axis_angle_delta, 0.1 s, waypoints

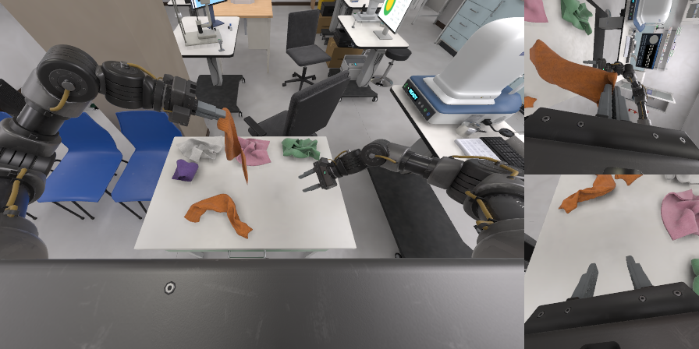R 482 -178 908, -3 72 -69, 96 21 17, 50. L 510 112 1238, 13 -87 -48, -10 -49 86, 3. Base. Camera 119 0 1553, 53 0 -85, 0 -100 0

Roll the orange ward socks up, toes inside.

right position: 0.0 0.0 0.1; rotation: -0.48 0.45 0.75 0.3
left position: 0.1 0.2 0.0; rotation: 1.00 0.01 -0.03 0.8; gripper: 0.2
base: 0.1 0.0 -0.1
